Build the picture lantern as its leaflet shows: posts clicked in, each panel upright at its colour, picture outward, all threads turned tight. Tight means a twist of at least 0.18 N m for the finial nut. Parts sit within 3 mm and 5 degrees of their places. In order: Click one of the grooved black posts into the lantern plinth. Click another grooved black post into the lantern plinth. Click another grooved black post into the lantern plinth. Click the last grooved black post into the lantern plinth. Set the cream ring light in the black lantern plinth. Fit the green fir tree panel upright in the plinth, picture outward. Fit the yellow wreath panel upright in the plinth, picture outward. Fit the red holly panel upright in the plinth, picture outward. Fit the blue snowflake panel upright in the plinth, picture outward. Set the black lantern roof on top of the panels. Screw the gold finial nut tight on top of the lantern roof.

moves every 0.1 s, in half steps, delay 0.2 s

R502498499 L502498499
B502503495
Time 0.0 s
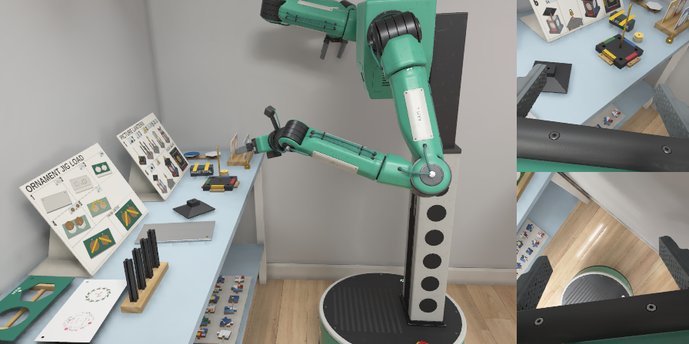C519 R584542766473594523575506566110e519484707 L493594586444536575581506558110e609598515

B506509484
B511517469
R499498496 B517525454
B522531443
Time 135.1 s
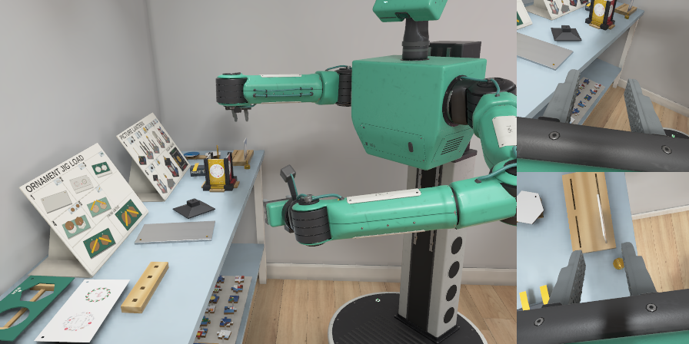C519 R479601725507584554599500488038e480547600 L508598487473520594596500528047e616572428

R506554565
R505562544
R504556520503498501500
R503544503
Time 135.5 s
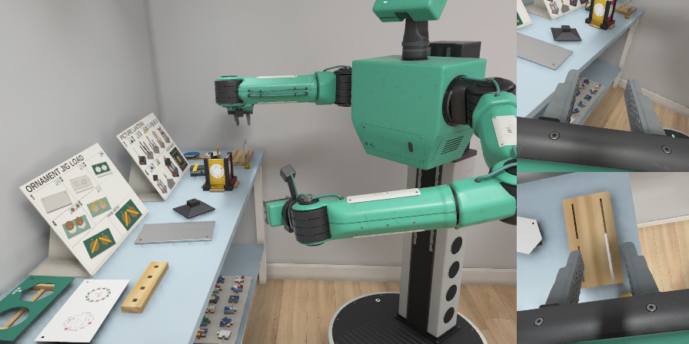C519 R480611742507584553599499488041e477551620 L508598487473520594596500528047e616572428

R501530497
R501518497
hold
R504500499
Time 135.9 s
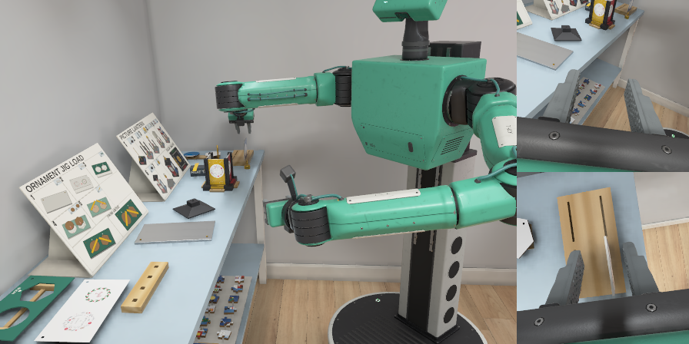C519 R480620744507584554599500488041e477556623 L508598487473520594596500528047e616573428

hold
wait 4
R501496497
hold
hold
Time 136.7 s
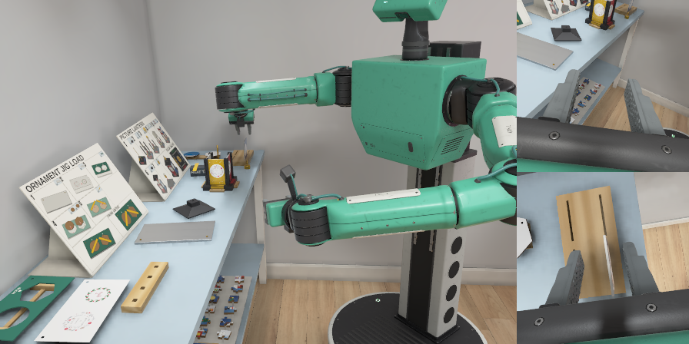C519 R481621744507584554599500488041e477556623 L508598487473520594596500528047e616573428

hold
R504520499500502500479
R503542497500502500478
R502550499
R502546499
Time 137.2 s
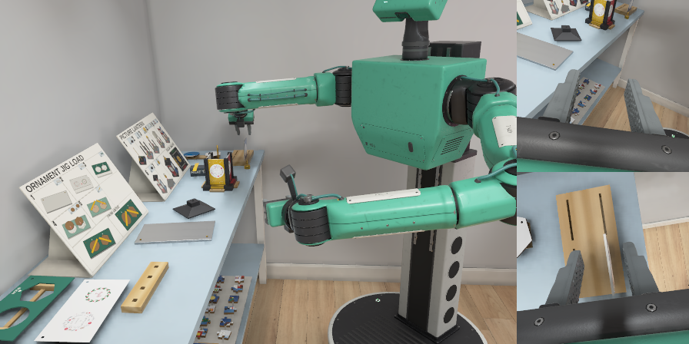C519 R481624743507584554599499488030e477559623 L508598487473520594596500528047e616573428

R504532499
R504518499
hold
R502500499
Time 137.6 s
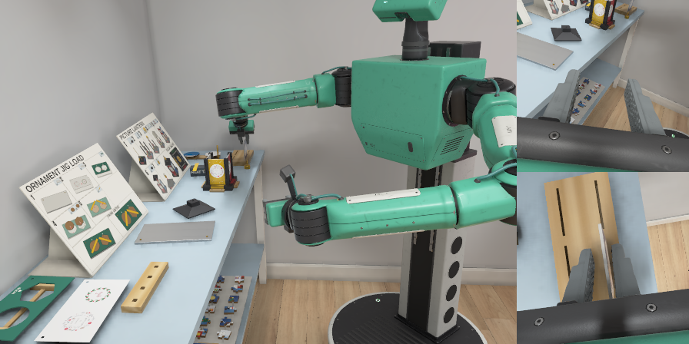C519 R481633743507584554599499487019e477563624 L508598487473520594596500528047e616572428

R502498499501500502481
hold
hold
hold
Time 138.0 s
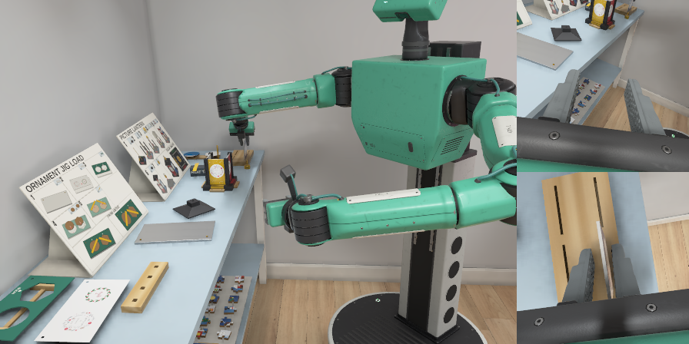C519 R481634743507584554599500487013e477563624 L508598487473520594596500528047e616572428

hold
hold
R503474501
R502448499500498500500
R502428493498490501500
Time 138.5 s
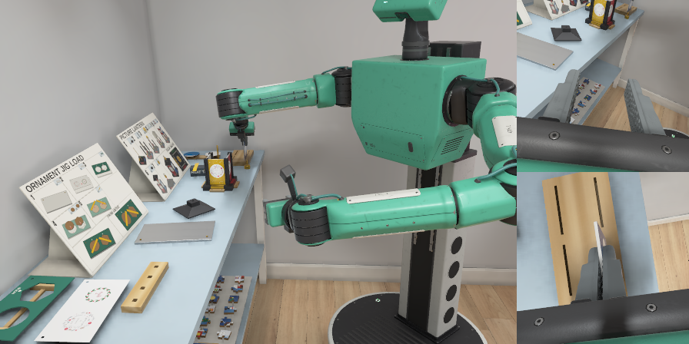C519 R481633743507584554599500487002e477563624 L508598487473520594596500528047e616573428

R498418488500482500500
R495420483500474500500
R492426480500466500500
R488430474500464500500
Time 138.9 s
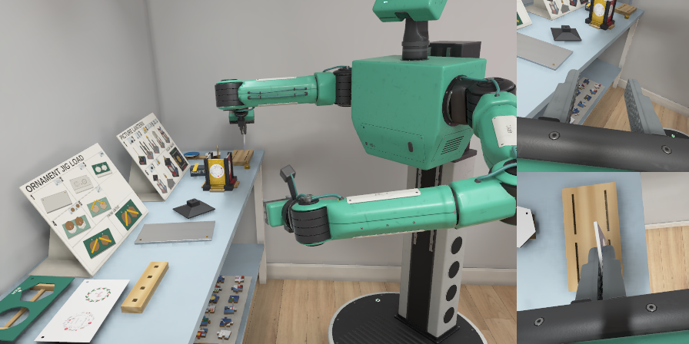C519 R479616741500584554600500501002e477551620 L508598487473520594596500528047e616573428

R488434468503464501500
R487438464503464501500
R485440459500464500500
R484442455500464500500
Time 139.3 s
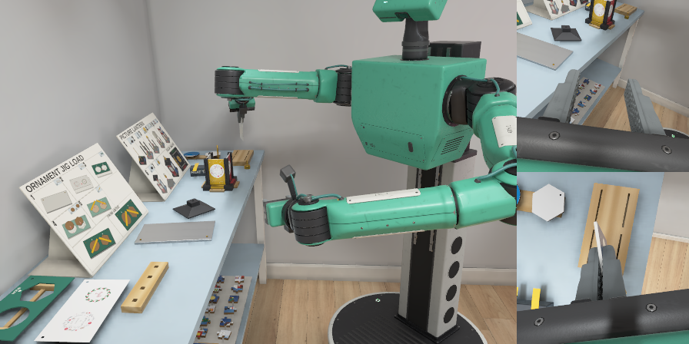C519 R476601734484583553596500528002e478541614 L508598487473520594596500528047e616573428

R483448453500464500500
R481452447500464500500
R480454443500464500500
R482458441500464500500
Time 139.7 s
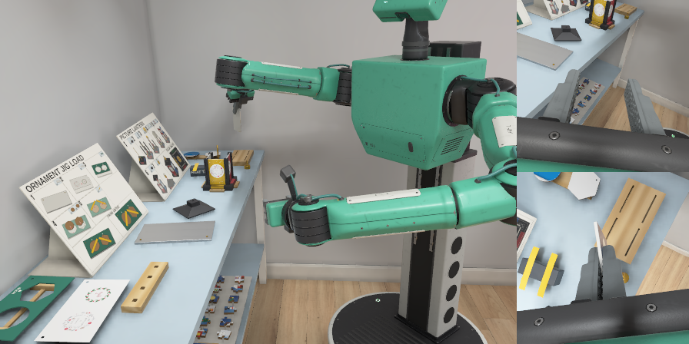C519 R471590723470583546584500554002e480532606 L508598487473520594596500528047e616573428

R481462439500464500500
R479468438500464500500e520466458
R479474433498464501500e521468460
R478482429498464501500
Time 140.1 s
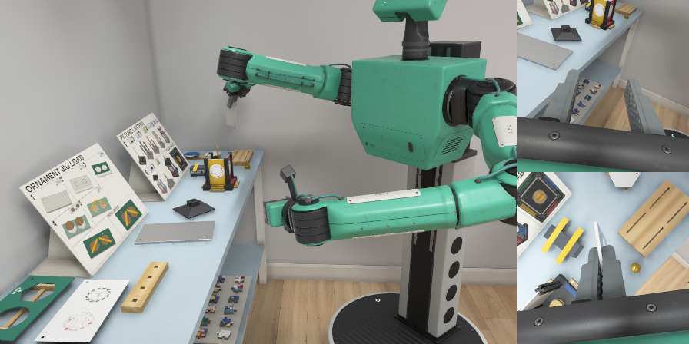C519 R467583711460583538568499573002e483527600 L508598487473520594596500528047e616573428

R478490429500464500500
R476502430500462500500
R477514432500462500500
R480528437500464500500
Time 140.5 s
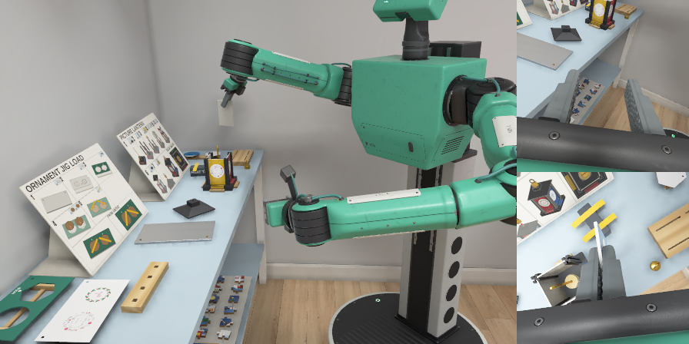C519 R461580693450584523542499591002e488521589 L508598487473520594596500528047e616572428

R484538442498466501500
R487552452498470501500
R489562466500478500500e496526493
R495558483500488500500
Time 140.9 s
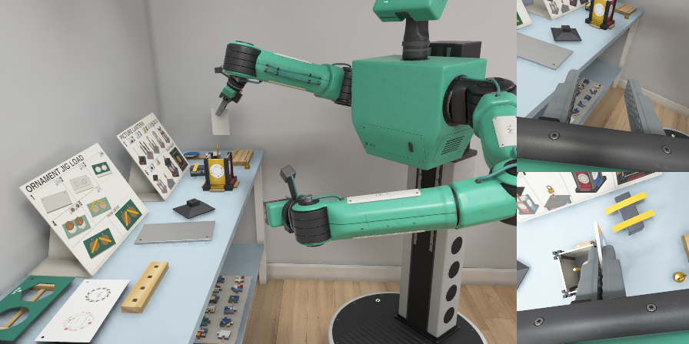C519 R457587682446583511520500598002e489523585 L508598487473520594596500528047e616572428

R501548496
R503532501
R503516501
R503506501
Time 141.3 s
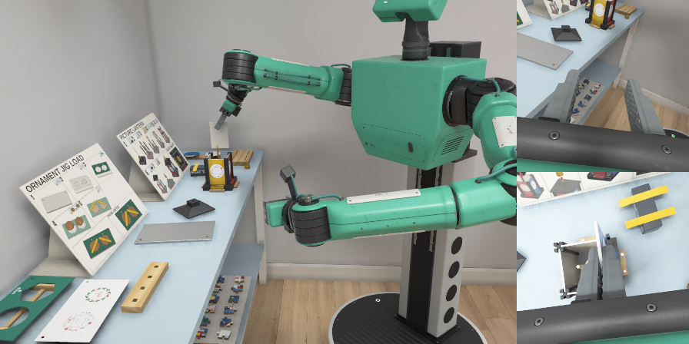C519 R456600678446584507512500599002e487530585 L508598487473520594596500528047e616572428

hold
hold
hold
R499502498
R497506497
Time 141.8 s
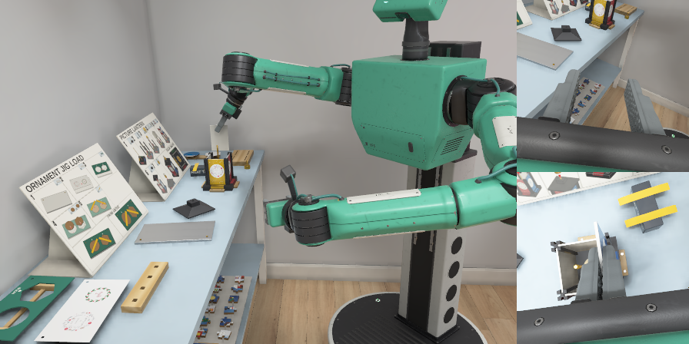C519 R456601678446584507512500599002e487530585 L508598487473520594596500528047e616572428

R497506499499500498500
R500506500
R503508501
R503510501
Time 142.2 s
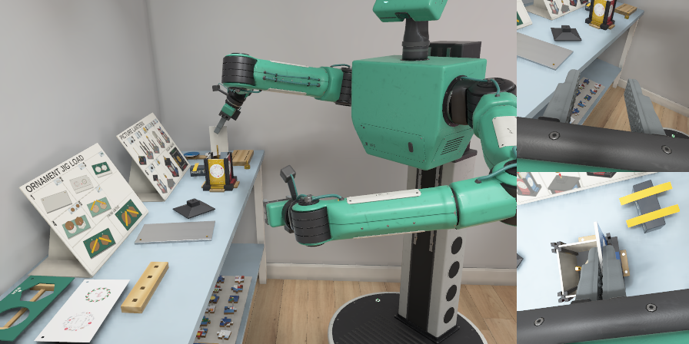C519 R455602678446584507512500599002e487531585 L508598487473520594596500528047e616573428

R503508501
R503504501
hold
hold
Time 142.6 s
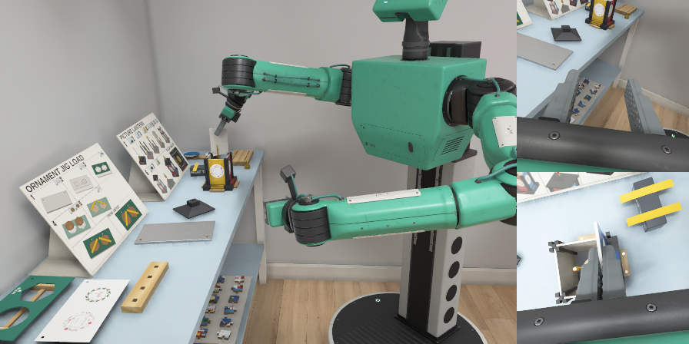C519 R455605678446584507512500599002e487533585 L508598487473520594596500528047e616573428

hold
R502520499
R502542499e494522502
R503556501
R503564501
